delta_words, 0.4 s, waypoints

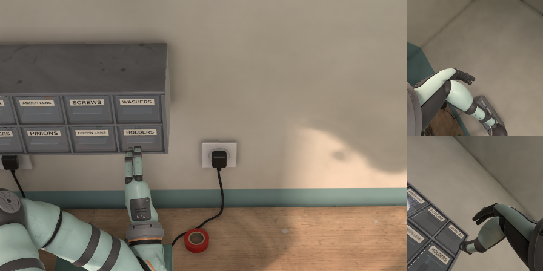R -133 893 855, -10 9 99, -1 -100 9, 52, tips 13 7 104, 18 72 105, 4 72 105. L -591 667 321, 62 -16 77, 78 -3 -63, 81, tips 13 10 103, 18 -89 104, 3 -89 105. Camera 2245, -1 69 72, 100 1 0

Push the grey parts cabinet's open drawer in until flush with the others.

R down 1 near 2 tipaway 0 open 1t500500500i500500500m500500500 L right 1 away 1 tipaway 0
